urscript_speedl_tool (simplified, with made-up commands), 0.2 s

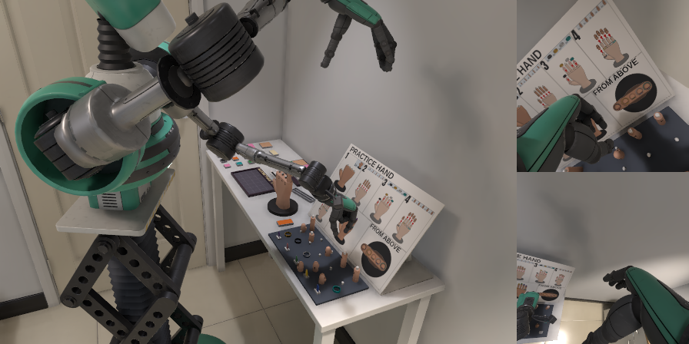R 196 161 776, 0 100 0, 100 0 -5, 96, tips 15 -12 123, 21 106 124, 4 106 125, -13 107 122, -28 104 102. L 251 671 902, 0 100 0, -93 0 -37, 8, tips 15 -30 125, 15 -64 125, 7 -43 74, -10 -40 66, -21 -39 59. Base. Camera 792, 1 47 88, 100 -1 0

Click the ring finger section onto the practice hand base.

right: speedl(in_tool([0.000, 0.000, 0.000, 0.00, 0.00, 0.00]), a=5)
right: rq_move(0)
right: set_thumb([0.000, 0.000, 0.000])
right: set_index([0.000, 0.000, 0.000])
right: set_middle([0.000, 0.000, 0.000])
right: set_ring([0.000, 0.000, 0.000])
right: set_little([0.000, 0.000, 0.000])
left: speedl(in_tool([0.093, -0.008, 0.113, 0.00, 0.00, 0.00]), a=5)
left: rq_move(232)
left: set_thumb([0.000, 0.000, 0.000])
left: set_index([0.000, 0.000, 0.000])
left: set_middle([0.000, 0.000, 0.000])
left: set_ring([0.000, 0.000, 0.000])
left: set_little([0.000, 0.000, 0.000])
set_base([0.000, 0.000, 0.00])
